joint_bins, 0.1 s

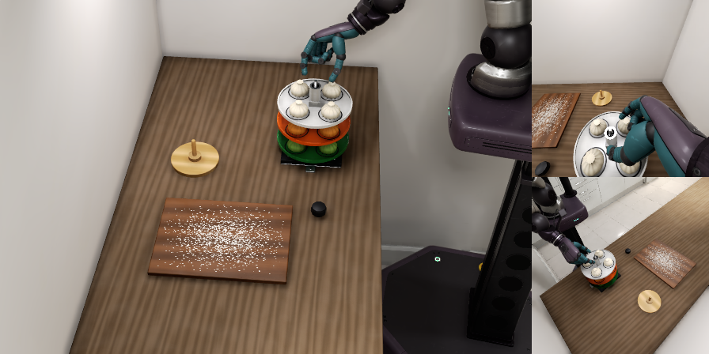R joints 51 23 39 132 -71 -21 80, 466 32 217, 10 57 -81, 98 -18 -1, 35, tips 15 12 124, 15 81 126, 6 44 74, -10 40 65, -21 39 59. Torso joints 816. Base. Camera 235 1464 1309, 17 -69 -71, -97 -24 0

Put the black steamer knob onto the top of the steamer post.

124 126 132 127 120 133 135 94 128 128 128 128 128 128 128 128 128 128 128 128 128 128 128 128 128 128 128
